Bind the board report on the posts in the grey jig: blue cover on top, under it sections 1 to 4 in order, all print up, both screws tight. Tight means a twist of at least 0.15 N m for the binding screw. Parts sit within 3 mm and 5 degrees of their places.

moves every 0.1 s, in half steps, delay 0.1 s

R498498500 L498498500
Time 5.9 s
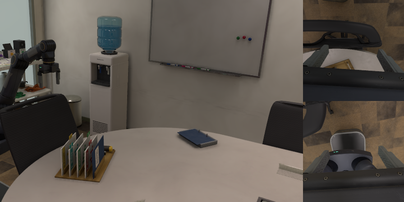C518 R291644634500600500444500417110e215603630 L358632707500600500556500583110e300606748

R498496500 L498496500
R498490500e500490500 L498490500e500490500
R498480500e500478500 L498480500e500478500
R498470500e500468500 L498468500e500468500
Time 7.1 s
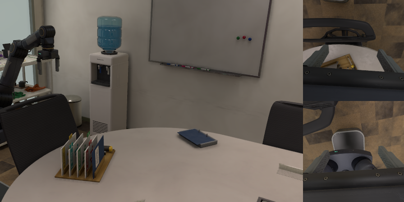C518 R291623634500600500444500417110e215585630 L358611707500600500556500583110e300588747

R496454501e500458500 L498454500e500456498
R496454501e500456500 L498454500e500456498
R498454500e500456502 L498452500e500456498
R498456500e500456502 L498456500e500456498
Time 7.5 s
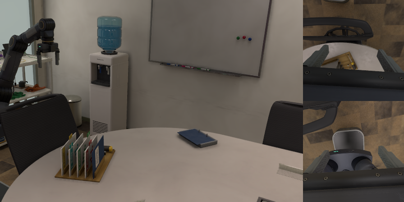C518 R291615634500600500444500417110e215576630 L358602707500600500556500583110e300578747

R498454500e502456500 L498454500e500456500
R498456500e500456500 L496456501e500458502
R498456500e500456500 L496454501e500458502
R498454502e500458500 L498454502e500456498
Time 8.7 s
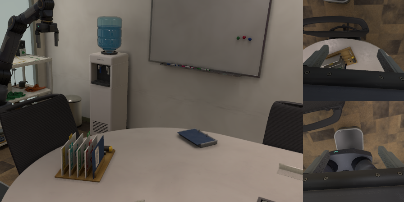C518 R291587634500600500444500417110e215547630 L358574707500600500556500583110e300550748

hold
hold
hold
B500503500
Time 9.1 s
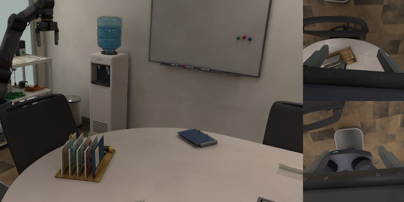C518 R291585634500600500444500417110e214545630 L358573707500600500556500583110e300547748

B501509500
B501518500
L501500504 B502528499
B503537499
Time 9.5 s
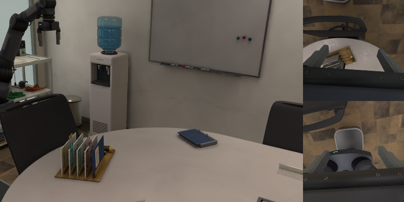C518 R293585637500600500444500417110e217545633 L361573710500600500556500583110e302547751

B503545499
B503552500
B504558499
B505563499
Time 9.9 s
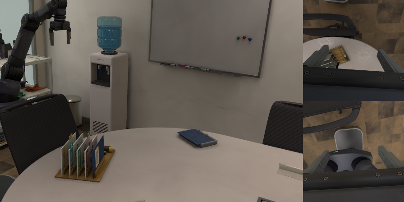C518 R306585653500600500444500417110e228545648 L373573726500600500556500583110e314547765

B505567499
B505568499
B505570499
B504569499
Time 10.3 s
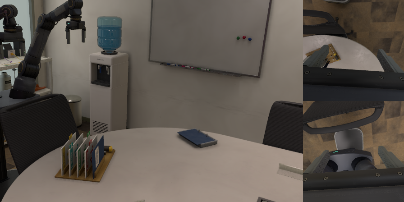C518 R324585676500600500444500417110e245545670 L391573749500600500556500583110e331547787

B504568499
B505566499
B505562499
B504556499
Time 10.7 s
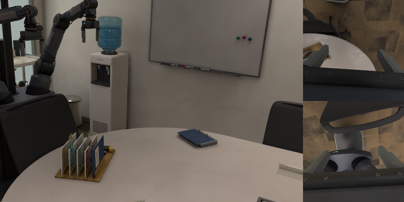C518 R339585696500600500444500417110e263545693 L407573769500600500557500582110e350547810

B503551499
B503542500
B502535500
R498500498 B502526500
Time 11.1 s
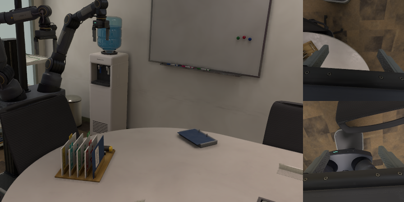C518 R354585715500600500443500418110e277545710 L422573787500600500557500582110e363547827

B501517500
B501508500
B502505499
B506510499
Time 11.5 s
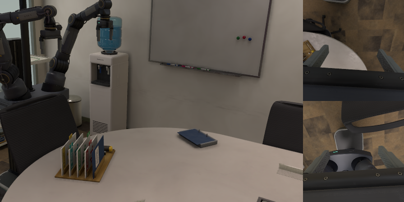C518 R358585720500600500443500418110e282545717 L426573792500600500557500582110e369547834

B512519499
B518528499
B523536498
B526542497
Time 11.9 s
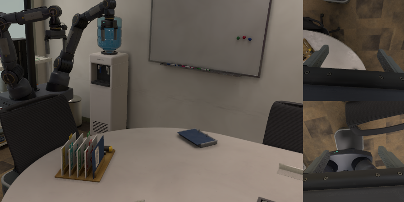C518 R365585722500600500443500418110e289545720 L433572795500600500557500582110e377547837

B530547497
B533552497
B535555497
B536557497
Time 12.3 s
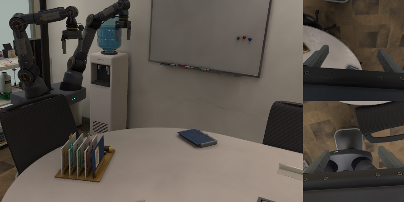C518 R390585733500600500442500418110e311545729 L459573804500600500558500582110e399547845

B536558497
B536558496
B535556497
B533552497
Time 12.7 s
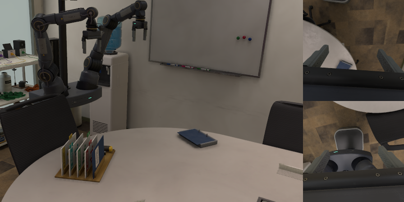C518 R413585742500600500442500419110e337545741 L483573813500600500558500581110e426547856

B531549497
B527542497
B522536498
B518529499
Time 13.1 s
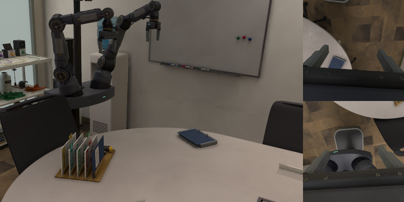C518 R438585752500600500441500419110e359545750 L508573822500600500559500581110e450547865

B513520499
B508512499
B504504499
B507502499
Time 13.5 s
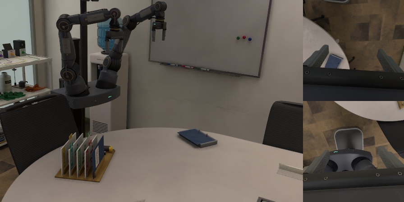C518 R446585755500600500441500420110e369545755 L517573825500600500559500580110e460547869

B516504499
B527509497
B536512496
B544514495
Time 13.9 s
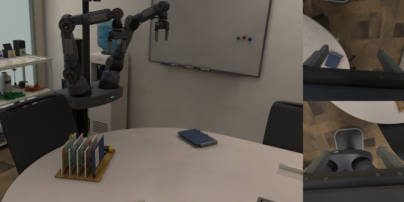C518 R453585752500600500440500420110e376545752 L524572821500600500560500580110e467547866

B551516494
B557518493
B562519493
B564520493
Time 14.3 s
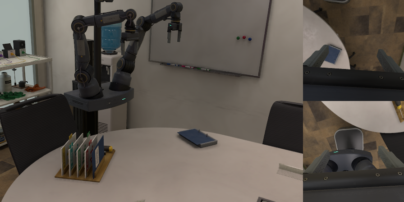C518 R474585743500600500439500421110e395545745 L546573811500600500561500579110e489547857

B565520492
B566520492
B564519493
B560519493
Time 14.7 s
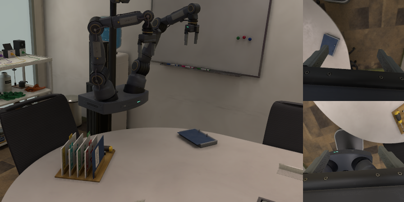C518 R500585731500600500437500422110e421545735 L574573797500600500563500577110e517547845

B554517493
B548515494
B540513496
B532510497
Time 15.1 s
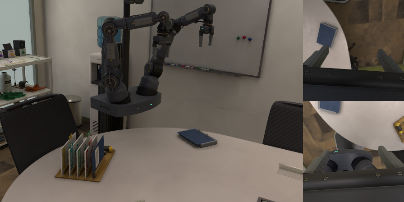C518 R519585722500600500436500424110e442545727 L594573787500600500565500576110e540547835

B523507497
B513504498
hold
hold
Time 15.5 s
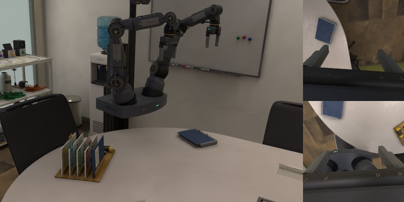C518 R528585717500600500435500424110e452545723 L604573782500600500565500576110e550547830

hold
hold
hold
hold
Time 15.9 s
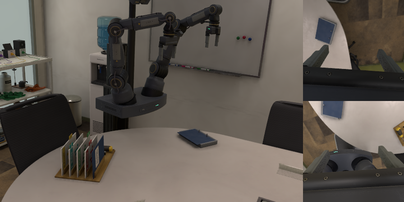C518 R528585717500600500435500424110e452545723 L603573782500600500565500576110e551547830

hold
R480508483499510504460
R462520465498522509460
R441534440496536513460
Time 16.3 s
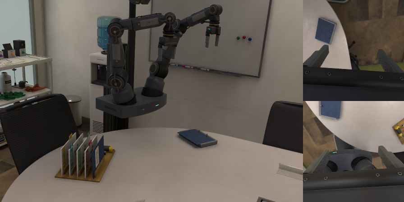C518 R526587715498600500431498427110e451545722 L603573782500600500565500576110e551547830

R426542425495544517500
R416548415496550519500
R411552411496552519460
R412554413495548517460
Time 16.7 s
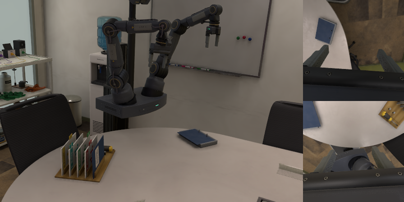C518 R513595701487599500414488450081e445545722 L603573782500600500565500576110e551547830

R412554413495544515460
R414556415496536509460
R419558418495528505473
R417560418496524501500
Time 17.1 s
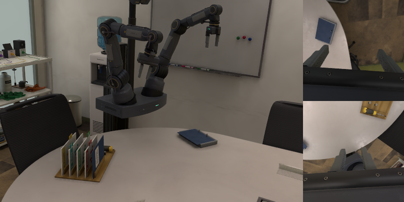C518 R492609680477597503404478483027e442546722 L603573782500600500565500576110e551547830

R418562416495518497500
R418566416497512493500
R419566418497508493500
R421564418496506491500
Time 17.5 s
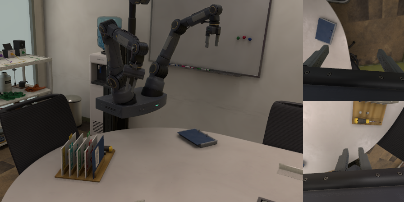C518 R474623662480598505402480496022e441546721 L603573782500600500565500576110e551547830

R423564419496506491500
R421566418496506491500
R421566418496506489500
R421564418496506489500
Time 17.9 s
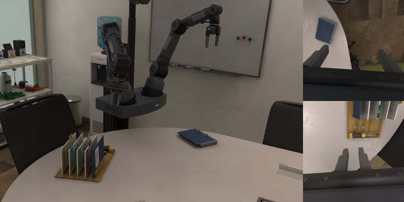C518 R457637644486599504401486501022e446548713 L603573782500600500565500576110e551547830

R421566418494508491500
R425566417494508491500
R425564417496506491500
R427562420496506491500
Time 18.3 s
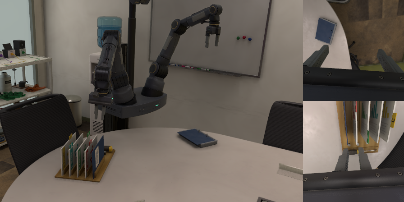C518 R440651626494600502400493507022e449557698 L603573782500600500565500576110e551547830

R435556427496506491500
R450544444497504493500
R469528465497502494500
R486512482
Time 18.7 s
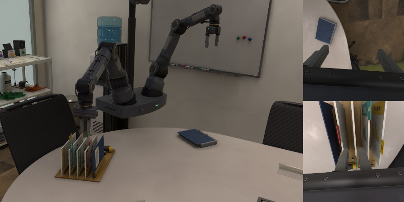C518 R428662614499600501401499511022e445571683 L603573781500600500565500576110e551547830

L501500504
hold
R502498502
hold
hold
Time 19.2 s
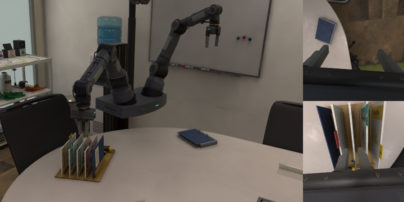C518 R426663611500600500401500512022e444574681 L603573781500600500565500576110e551547830

R500496502
R501496504
R501496504
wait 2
R500518502
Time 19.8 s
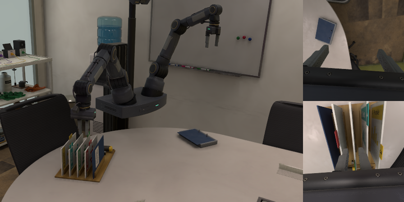C518 R426663611500600500401500512022e444574681 L603573781500600500565500576110e551547830

R500540502
R500558502
R498566502
R499570504
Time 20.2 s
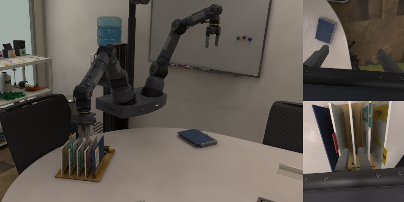C518 R427671611500600500401500512022e444577679 L603573781500600500565500576110e551547830

R499568504
R500558502
R500544502
R500522502
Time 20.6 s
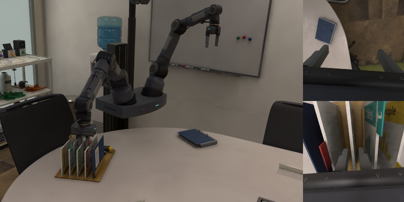C518 R426685611500600500401500512022e444584675 L603573781500600500565500576110e551547830

hold
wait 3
R498498502500500500478
hold
hold
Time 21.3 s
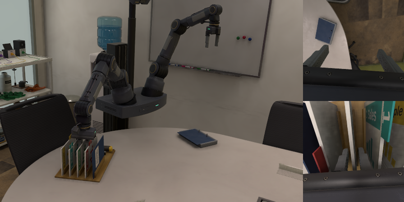C518 R426688611500600500401500512022e444585674 L603573781500600500565500576110e551547830

hold
hold
hold
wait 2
R500474502 L500508498497504496460
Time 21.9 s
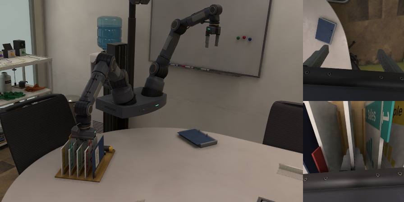C518 R426689611500600500401500512005e444586674 L603573781500600500565500576110e551547830

R500446502 L498518492496510491460
R498416502 L497526486495516485460
R499396504 L499534482492518481460
R500376502 L499544474490524478460
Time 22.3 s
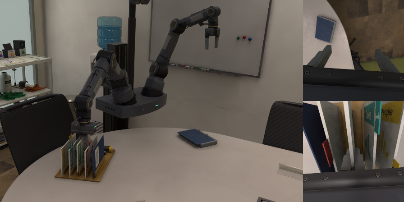C518 R426679611500600500401500512005e444580677 L603576779506600498570497572090e548546833

R501374504 L498550470489528476460
R505376507499498496500 L497554464488530472460
R517388513500496490500 L497556462488532470465
R549426529499490476500 L495556462488532470500
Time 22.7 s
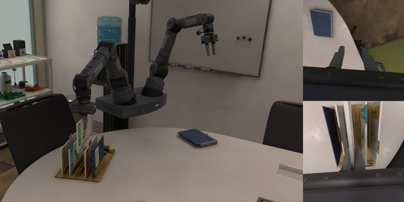C518 R427653612501600500401501511005e444570685 L603587772523597488581488557032e543546840

R583462547498484460500 L494558460488534472500
R606490561496478450500 L493556463491532477500
R619500566497476444500 L490558461494532481500
R624504570498476439500 L488558460497532482500
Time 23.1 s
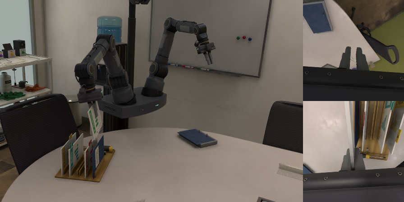C518 R442643620527596500404527500005e440562694 L601600763537589474589474537012e539546845

R622504572499476441500 L488558462501532485500
R619508575497478445500 L486558460504532489500
R617512575499480451500 L486558460508532490500
R613518576502480457500 L484558462511530494500
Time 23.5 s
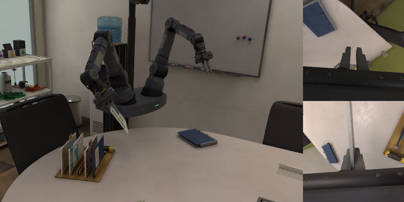C518 R465643633559580505421559485005e437558699 L599611755539585466592465518012e541546843

R608522575503482463500 L483558463516530497500
R604528573504484469500 L481558463518530500500
R604536575505486475500 L480558461521530502500
R598540575507488482500 L481556463521528502500
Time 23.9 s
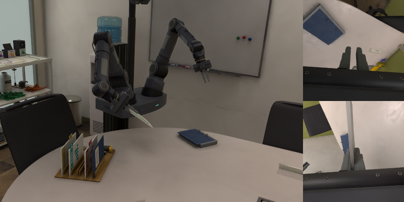C518 R492648650580557517447582476005e437560696 L595625745533588467592462490012e548546833

R597544577508488488500 L479558463523528502500
R596548575508488490500 L479558465523528502500
R596550575509490492500 L481558463523530504500
R591548572507490495500 L481556463521530504500
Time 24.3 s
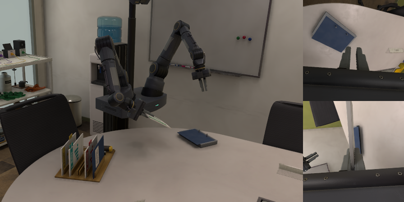C518 R513658666584547527458588477005e441566688 L591638737526594476587467465012e556549819

R594548575507490493500 L481558463521530504500
R592548574509490492500 L481556465521528502500
R591548572509490494500 L481556465523528502500
R593548569507490493500 L483556465523528502500
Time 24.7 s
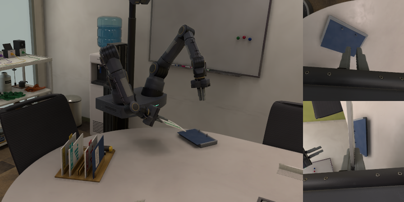C518 R533669681584540537465591480005e449577678 L587651728519597487578477441012e563555803

R593548571507490493500 L483554467521528502500
R591546572507490493500e573578469 L484550469519526502500
R591546570507490493500 L486546472519524502500
R581550562510492490500 L490538478515520501500
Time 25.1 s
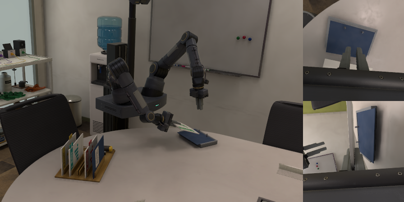C518 R554680697583533545471594482005e463594670 L584663721516599500564490424012e566565788

R572550553511496486500 L488530482513516502500
R554542538509498484500 L491522485508512500500
R533530522508500486500 L494514491506508501500
R514516511 L497506496
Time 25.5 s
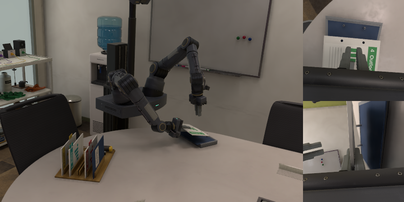C518 R569690708583522551481598489005e475614666 L582670716515599508554498416012e567572779

L498502500
R500498500500500498500
hold
hold
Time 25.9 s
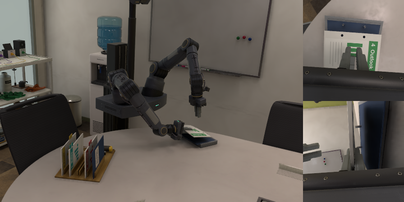C518 R571692709584518551485598491005e476619666 L581671715515598509552500415012e567573777

hold
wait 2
L499496504
hold
hold
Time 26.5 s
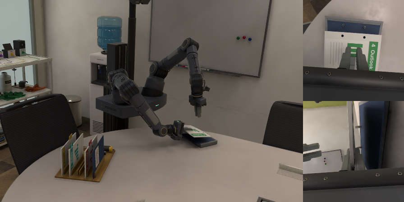C518 R571692709584518551485598491005e476619666 L581671715515598509552500415012e567573777

hold
R512500510
R524502518500502500500
R529502523
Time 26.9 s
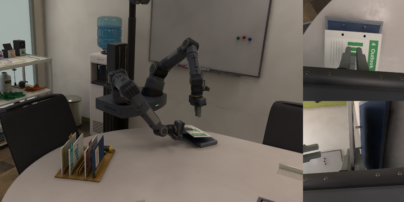C518 R573692710584517551485598491005e477620666 L581671715515598509552500415012e567573778

R527502521
R520502517
R512504510500502500500
R503508506
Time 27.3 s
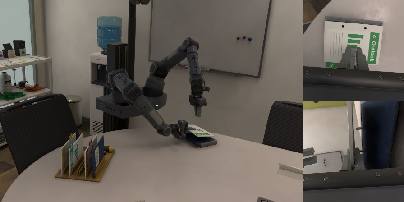C518 R578693713584518551485598491005e481623667 L581671715515598509552500415012e567573777

R501510504
R498512502
R498514502
R498520500
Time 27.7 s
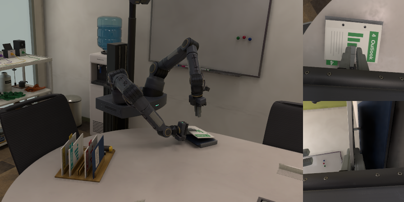C518 R579696714585518550485598491005e481625667 L581671715515598509552500415012e567573778

R500522502
R500514502
hold
hold
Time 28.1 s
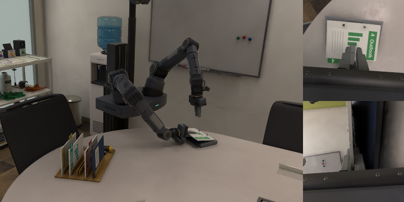C518 R579699714585518550485598491005e482629668 L581671715515598509552500415012e567573778

R498494502498500502510
R500492502497500505508
R500492502495500507500
R500494502495500507500
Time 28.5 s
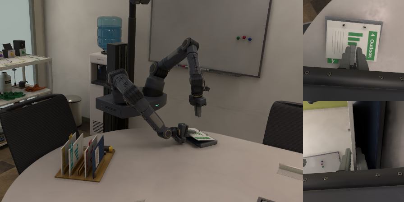C518 R579699714585520550483598490012e482627668 L581671715515598509552500415012e567573778

hold
hold
hold
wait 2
R480498492
